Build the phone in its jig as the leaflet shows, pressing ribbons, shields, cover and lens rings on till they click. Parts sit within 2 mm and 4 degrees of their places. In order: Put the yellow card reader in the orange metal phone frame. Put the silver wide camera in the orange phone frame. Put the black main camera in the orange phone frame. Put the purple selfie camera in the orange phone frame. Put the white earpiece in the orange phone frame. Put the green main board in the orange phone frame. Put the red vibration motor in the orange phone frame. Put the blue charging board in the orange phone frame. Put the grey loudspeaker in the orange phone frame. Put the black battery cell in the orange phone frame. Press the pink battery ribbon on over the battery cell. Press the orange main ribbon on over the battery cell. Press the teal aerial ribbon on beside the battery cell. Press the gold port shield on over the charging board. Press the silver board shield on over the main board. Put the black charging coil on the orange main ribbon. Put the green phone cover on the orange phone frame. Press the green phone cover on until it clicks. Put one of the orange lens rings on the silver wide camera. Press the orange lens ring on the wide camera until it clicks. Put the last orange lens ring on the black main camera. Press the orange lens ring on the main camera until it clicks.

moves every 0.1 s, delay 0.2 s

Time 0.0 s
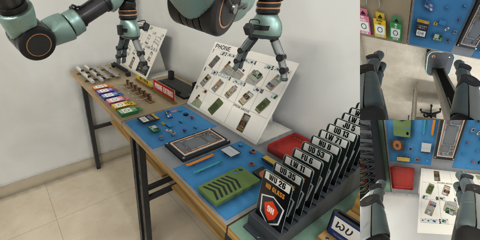C527 R558557432500600500432500573126t500425646i512574647m488574647e512508367 L460566480500600500568500427126t500575645i512426647m488426647e403535431

R500499498 L500499499
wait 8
Rt500501500i500499500m500499500
R499499498500496500500t500509500i500491500m500491500
R499499498500491500500t500512500i500488500m500488500
R499499499500482500500t500511500i500489500m500489500
R500499499501474500500t500508499i500490499m500490499
R500499498501477500500t500506500i500489500m500489500
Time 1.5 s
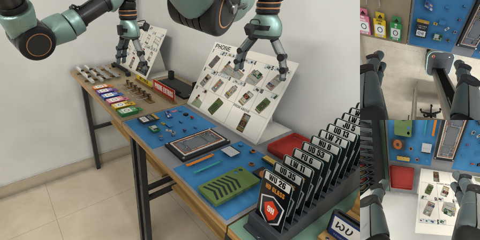C527 R558557432500600500426500567111t500435646i512563647m488563647e512508367 L460566480500600500568500427126t500575645i512426647m488426647e403535431

R500499497500486500500t500506500i500489500m500489500
R499498498500494500500t500506500i500488500m500488500
Rt500507500i500489496m500489496
Rt500508500i500489491m500489491
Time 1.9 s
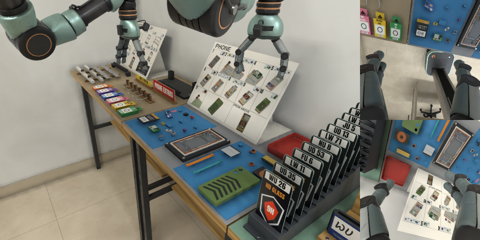C527 R558557432500600500411500545091t500443646i512551647m488551647e512509367 L460566480500600500568500427126t500575645i512426647m488426647e403535431

Rt500509500i500487485m500487485
Rt500509497i500489488m500489488
Rt500509493i500489493m500489493
R500499497t500509489i500490497m500490497
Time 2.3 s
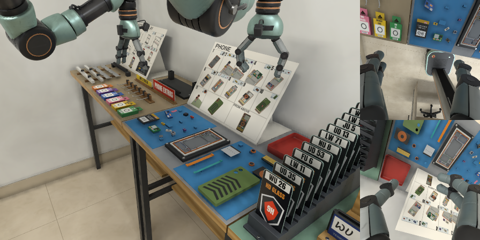C527 R558557432500600500410500544064t500453646i512534635m488534635e512509367 L460566480500600500568500427126t500575645i512426647m488426647e403535431

Rt500512487i500490499m500490499
R500498497t500510490i500487499m500487499
Rt500508495i500495500m500495500
Rt500506498i500495500m500495500
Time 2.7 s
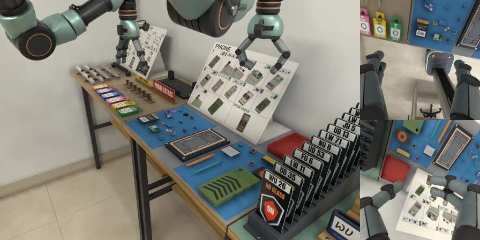C527 R558557432500600500410500544038t500467633i512522631m488522631e512509367 L460566480500600500568500427126t500575645i512426647m488426647e403535431

Rt500505500i500497500m500497500
Rt500508500
Rt500507500
Rt500506500
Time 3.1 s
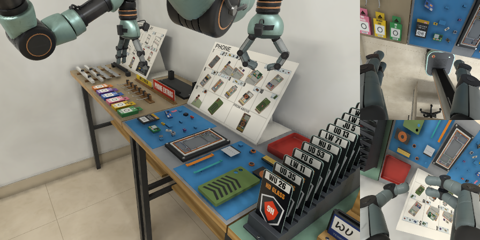C527 R558557432500600500410500544024t500475630i512515631m488515631e512509367 L460566480500600500568500427126t500575645i512426647m488426647e403535431

R499499498t500505500
Rt500502500 B500501501
Rt500503498i500496499m500496499 B503504507
Rt500502500i500499500m500499500 B507510518
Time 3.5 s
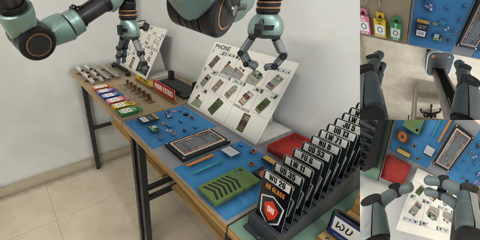C527 R558557432500600500410500544015t500482630i512514630m488514630e512509367 L460566480500600500568500427126t500575645i512426647m488426647e403535432

Rt500504498i500497499m500497499 B512518531
Rt500501501i500502501m500502501 B516526544
B520532554
B524538565
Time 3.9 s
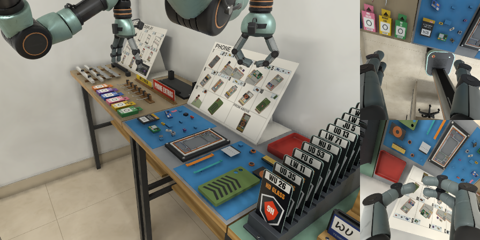C527 R552557444499600501408499538010t500485629i512512630m488512630e508509381 L451565486500600500572500431126t500575645i512426647m488426647e395535437

Ri500501500m500501500 B525541570
L498498497 B527546578
B528548581
B528547580
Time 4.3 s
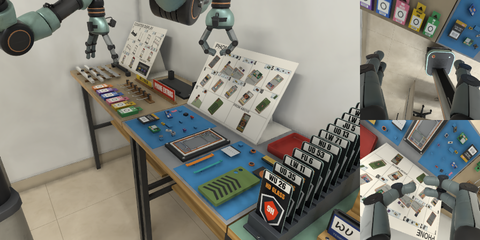C527 R525557484500600500402500520012t500485630i512514631m488514631e494509415 L418566507500600500584500446126t500575645i512426647m488426647e371535447

B528548582
B526545577
B525542571
B522536562
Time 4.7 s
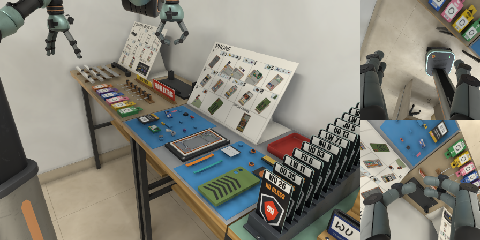C527 R483557524500600500400500497013t500485630i512514631m488514631e469509449 L374566521500600500594500467126t500575645i512426647m488426647e342535452

B519531554
B515524543
B512518531
B507511519
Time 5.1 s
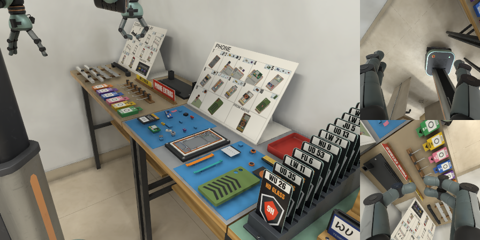C527 R446557547500600500402500480013t500485630i512514631m488514631e448509468 L339566525501600500599499483126t500575645i512426647m488426647e322535451

hold
R503499498
hold
hold
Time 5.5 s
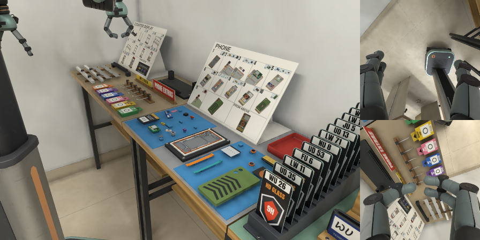C527 R436557552500600500403500476013t500485630i512514631m488514631e443509472 L330566525500600500599499488126t500575645i512426647m488426647e318535451

hold
hold
hold
hold
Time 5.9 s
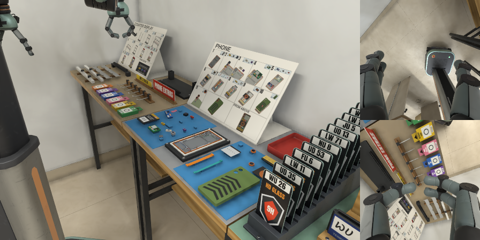C527 R437557551500600500403500476013t500485630i512514631m488514631e443509472 L331566525500600500599500488126t500575645i512426647m488426647e318535451

hold
hold
R504502497
R507508495500499500500
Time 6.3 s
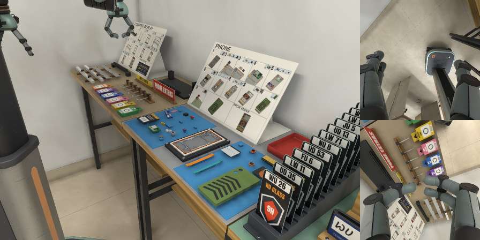C527 R436557552500600500403500476013t500485630i512514631m488514631e443509472 L330566525500600500599500488126t500575645i512426647m488426647e318535451

R517520490500498501500
R527532484499497501500
R536542476499496501500
R538545471499495502500
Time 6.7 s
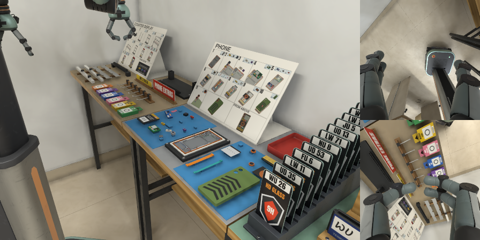C527 R441563549499600500403499474013t500485630i512514631m488514631e446515469 L330566525500600500599500488126t500575645i512426647m488426647e318535451

R538546466499495502500
R537545462499494502500
R536544458500494502500
R535541456500494502500
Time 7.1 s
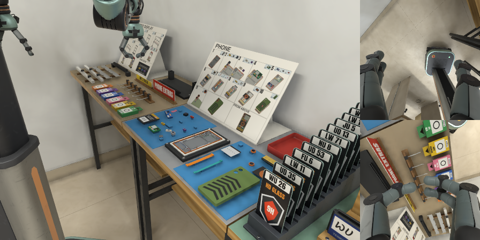C527 R456582537497600498406496467013t500485630i512514631m488514631e455527457 L331566525500600500599500488126t500575645i512426647m488426647e318535451

R532537454499495502500
R532537450499495502500
R529534448499494502500
R528533444499494502500
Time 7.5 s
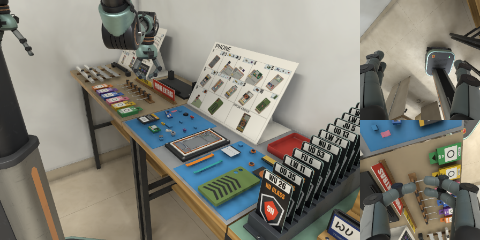C527 R469598519494600496409493460013t500485630i512514631m488514631e465537440 L330566525500600500599500488126t500575645i512426647m488426647e318535451

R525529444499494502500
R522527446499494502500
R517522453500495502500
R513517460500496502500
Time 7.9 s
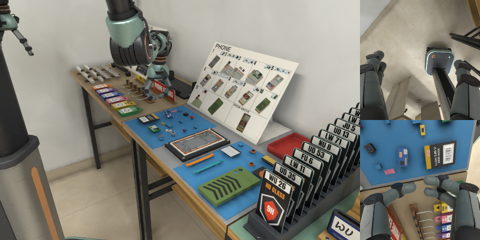C527 R481612497492600495413490452013t500485630i512514631m488514631e474541420 L331566525500600500599500488126t500575645i512426647m488426647e318535451

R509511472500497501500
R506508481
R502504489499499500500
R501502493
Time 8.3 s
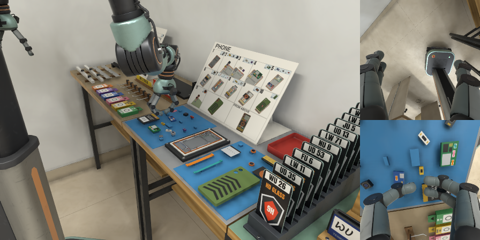C527 R486619482490599494416488447013t500485630i512514631m488514631e479541409 L331566525500600500599500488126t500575645i512426647m488426647e318535451

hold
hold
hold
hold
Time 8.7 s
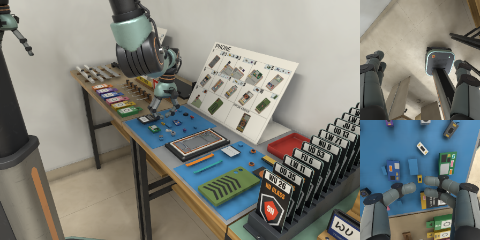C527 R486620480490599493416488447013t500485630i512514631m488514631e479541408 L331566525500600500599500488126t500575645i512426647m488426647e318535451

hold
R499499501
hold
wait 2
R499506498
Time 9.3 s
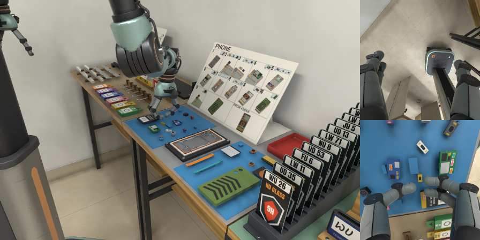C527 R486620481490599493416488447013t500485630i512514631m488514631e479541409 L331566525500600500599500488126t500575645i512426647m488426647e318535451

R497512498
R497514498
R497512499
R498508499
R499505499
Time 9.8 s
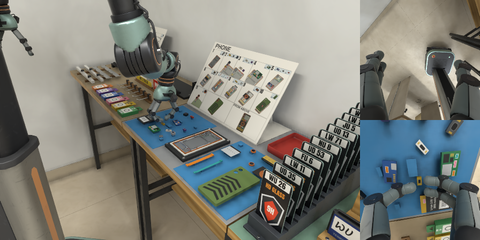C527 R485624480490599493416488447013t500485630i512514631m488514631e477542410 L331566525500600500599500488126t500575645i512426647m488426647e318535451

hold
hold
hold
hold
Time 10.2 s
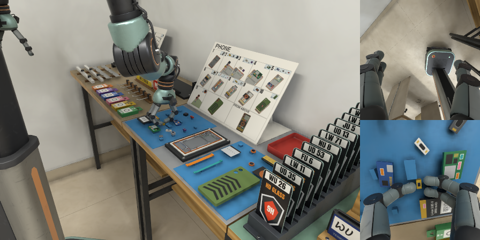C527 R485626480490599493416488447012t500485630i512514630m488514631e477542411 L331566525500600500599500488126t500575645i512426647m488426647e318535451

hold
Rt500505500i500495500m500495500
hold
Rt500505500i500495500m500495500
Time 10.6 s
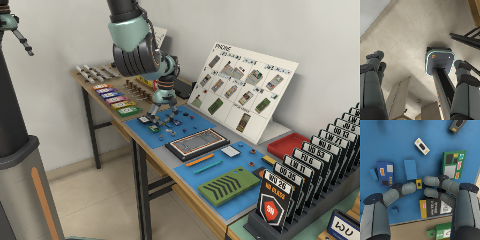C527 R485626480490599493416488447012t500485630i512514631m488514631e477542410 L331566525500600500599500488126t500575645i512426647m488426647e318535451

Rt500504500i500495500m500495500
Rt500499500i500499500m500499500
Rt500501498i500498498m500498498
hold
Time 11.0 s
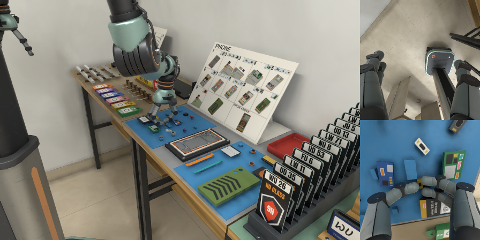C527 R485626480490599493416488447003t500489630i512510632m488510632e477542410 L331566525500600500599500488126t500575645i512426647m488426647e318535451

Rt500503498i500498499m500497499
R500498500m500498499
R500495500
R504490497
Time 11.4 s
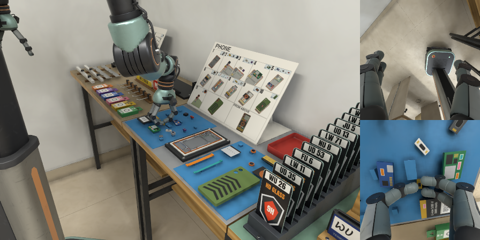C527 R485626480490599493416488447004t500489629i512509631m488509631e477542410 L331566525500600500599500488126t500575645i512426647m488426647e318535451

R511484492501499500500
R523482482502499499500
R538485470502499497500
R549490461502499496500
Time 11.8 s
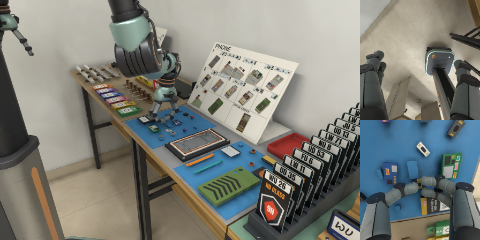C527 R488622479490599494417489446004t500489630i512509631m488509631e482540405 L330566525500600500599500488126t500575645i512426647m488426647e318535451

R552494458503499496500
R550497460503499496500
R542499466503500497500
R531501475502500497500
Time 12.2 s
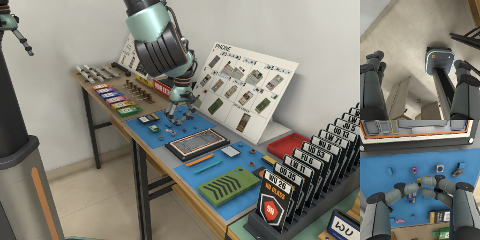C527 R507618463496600497417495445004t500489630i512509631m488509631e500530390 L331566525500600500599500488126t500575645i512426647m488426647e318534451

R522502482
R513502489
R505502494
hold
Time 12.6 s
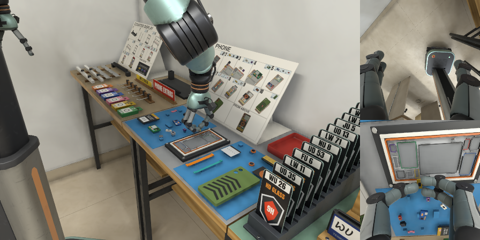C527 R520619454499600500417499445004t500489630i512509631m488509631e507524385 L331566525500600500599500488126t500575645i512426647m488426647e318535451

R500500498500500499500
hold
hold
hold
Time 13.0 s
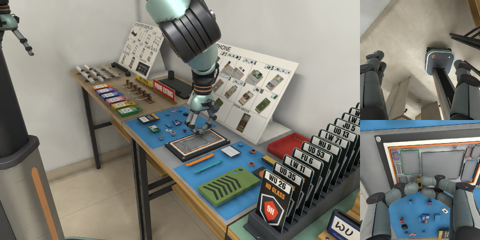C527 R521620453500600500417500445004t500489630i512509631m488509631e507524385 L331566525500600500599500488126t500575645i512426647m488426647e318535451

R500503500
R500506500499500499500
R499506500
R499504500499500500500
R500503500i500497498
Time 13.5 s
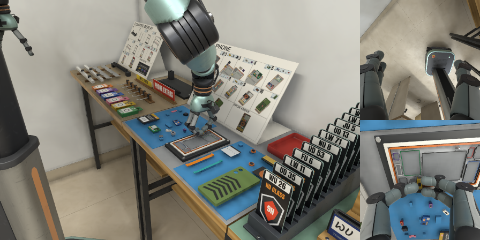C527 R521621453501600499417500445004t500489630i512509631m488509631e505525386 L331566525500600500599500488126t500575645i512426647m488426647e318535451

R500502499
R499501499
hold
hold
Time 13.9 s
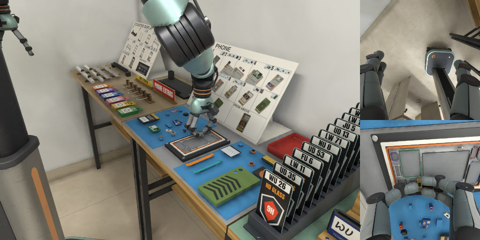C527 R521623454500600498417499445004t500489630i512509631m488509631e505526387 L331566525500600500599500488126t500575645i512426647m488426647e318535451

hold
Rt500501499i500499499m500499499
Rt500500499i500499500m500499500
Rt500498500i500502500m500502500
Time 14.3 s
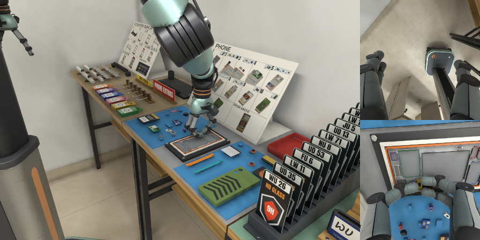C527 R521623454500600498417499445004t500489630i512509631m488509631e504526387 L331566525500600500599500488126t500575645i512426647m488426647e318535451

Rt500497500i500503500m500503500
Rt500496500i500505500m500505500
hold
Rt500499500
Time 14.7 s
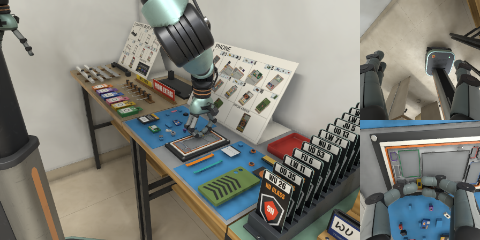C527 R521623454500600498417499445009t500486629i512512631m488512630e504526387 L331566525500600500599500488126t500575645i512426647m488426647e318535451

hold
R500498499
R500496499m500501500
R495493500
R487490502500502500500
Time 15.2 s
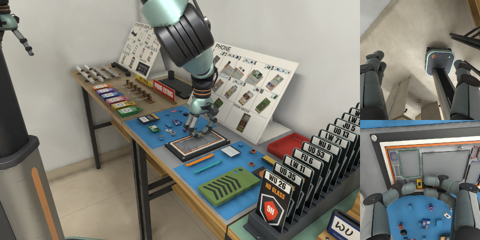C527 R521623454500600498417499445012t500485629i512514631m488514630e505526386 L331566525500600500599500488126t500575645i512426647m488426647e318535451

R474491505501504500500
R459493509501507500500
R454496510501508500500
R458498509501507500500
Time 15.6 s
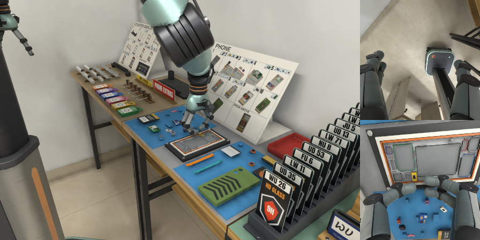C527 R513620455500600499415500448013t500485629i512514631m488514630e500528384 L331566525500600500599500488126t500575645i512426647m488426647e318535451

R467500507501505500500
R478501505501503500500
R487501503500502501500
R494501500
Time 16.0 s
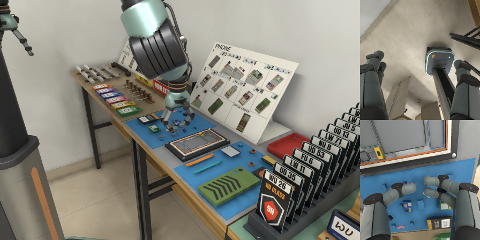C527 R498619459500600500410500456013t500485629i512514631m488514630e489534384 L330566525500600500599500488126t500575645i512426647m488426647e318535451

R498501499
hold
R500500499
hold
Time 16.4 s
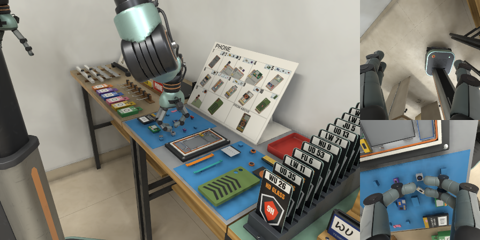C527 R495620459500600499410499457013t500485629i512514631m488514630e487535385 L331566525500600500599500488126t500575645i512426647m488426647e318535451

hold
R500503500
R500506500501501500500
R499507499
R499506499500501499500
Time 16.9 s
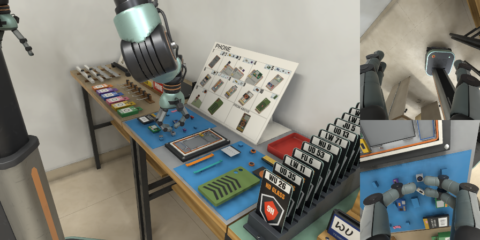C527 R495621460500600500410500457013t500485629i512514631m488514630e487535385 L331566525500600500599500488126t500575645i512426647m488426647e318535451

R500505499
hold
R500501499
hold
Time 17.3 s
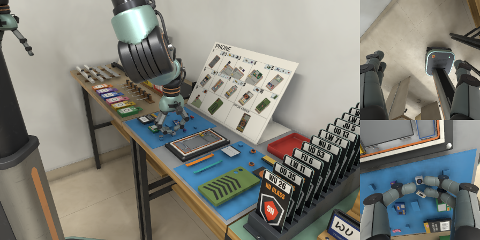C527 R495624459500600500409500458013t500485629i512514631m488514630e486536386 L331566525500600500599500488126t500575645i512426647m488426647e318535451

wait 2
Rt500505500i500495500m500495500
hold
Rt500505500i500495500m500495500
Rt500499500i500500499m500495500
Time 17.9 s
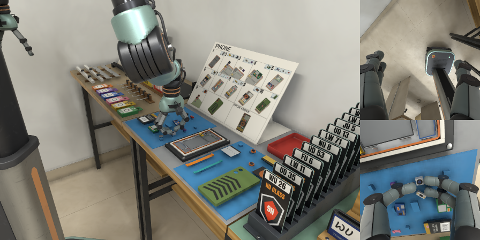C527 R495624459500600500409500458008t500487630i512512631m488512631e485536386 L331566525500600500599500488126t500575645i512426647m488426647e318535451

Rm500495500
Rm500495500
Rt500503498i500497499m500500499
Rt500504498m500501499
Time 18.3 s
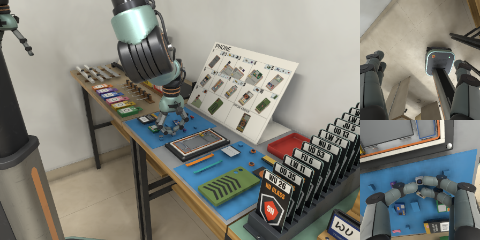C527 R495624459500600500409500458005t500487630i512511630m488507631e485536386 L331566525500600500599500488126t500575645i512426647m488426647e318535451

Rt500501500i500501500m500500501
Rt500502499i500498499m500498500
Rm500497499
Rt500502499i500497499
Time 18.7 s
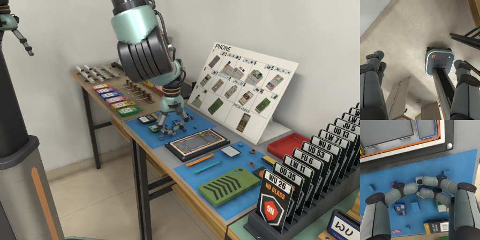C527 R495624459500600500409500458004t500488630i512512631m488506631e485536386 L331566525500600500599500488126t500575645i512426647m488426647e318535451

R500498499
R500495499m500499500
R504491499
R512487498i500496498
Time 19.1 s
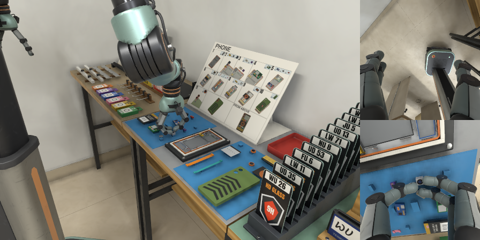C527 R495623459500600500409500458003t500488630i512512631m488504629e486536386 L331566525500600500599500488126t500575645i512426647m488426647e318535451

R527487497t500503499m500499500
R543490495500499501500
R551494494
R547497495
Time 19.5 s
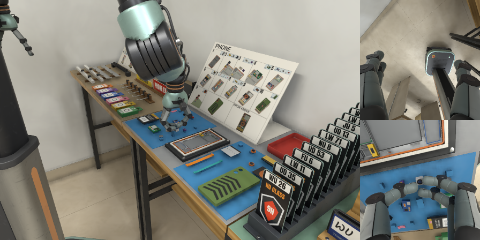C527 R503619459500600500409500458003t500488630i512512631m488503630e496531385 L330566525500600500599500488126t500575645i512426647m488426647e318535451

R536499496
R524500497
R514501497
R506501498
